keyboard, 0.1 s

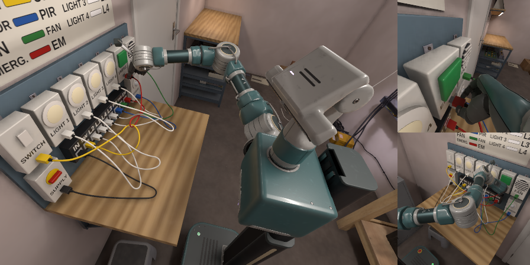R -254 486 817, -50 86 12, 15 -5 99, 8, tips 16 30 124, 16 62 125, 7 45 63, -10 43 56, -22 42 51. Base. Camera 738, 11 71 70, 99 -15 0

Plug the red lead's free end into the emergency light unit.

> a1 x8
